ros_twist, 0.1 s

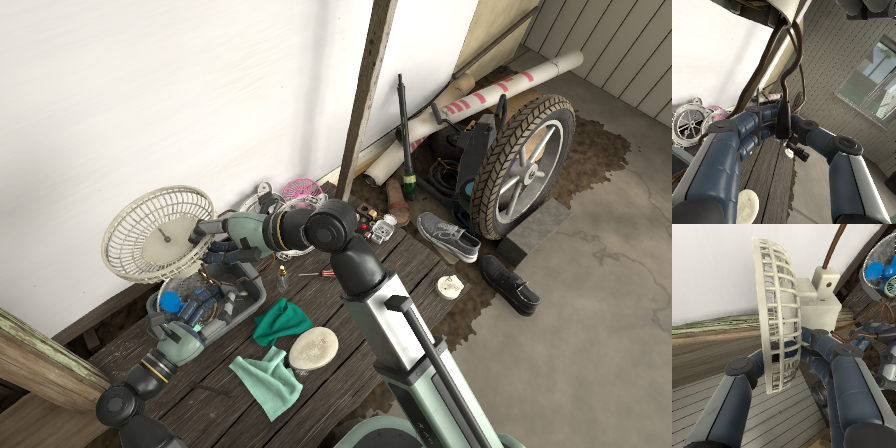R 639 -34 739, 70 55 -46, -36 -28 -89, 0, tips 0 7 138, 12 21 150, -12 19 150. L 601 -41 586, 21 -98 2, -85 -17 49, 8, tips 0 12 144, 12 -12 146, -12 -14 146. Camera 250 83 1340, 36 -43 -82, -68 -72 8

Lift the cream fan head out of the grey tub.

right_twist: {linear: {x: 0.000, y: 0.000, z: 0.000}, angular: {x: 0.00, y: 0.00, z: 0.00}}
right_gripper: {position: 0.000}
right_thumb: {thumb_x: 0.000, thumb_y: 0.000, thumb_z: 0.000}
right_index: {index_x: 0.000, index_y: 0.000, index_z: 0.000}
right_middle: {middle_x: 0.000, middle_y: 0.000, middle_z: 0.000}
left_twist: {linear: {x: -0.032, y: -0.021, z: 0.030}, angular: {x: -0.59, y: 0.36, z: -0.12}}
left_gripper: {position: 0.000}
left_thumb: {thumb_x: 0.000, thumb_y: 0.000, thumb_z: 0.000}
left_index: {index_x: 0.000, index_y: 0.000, index_z: 0.000}
left_middle: {middle_x: 0.000, middle_y: 0.000, middle_z: 0.000}
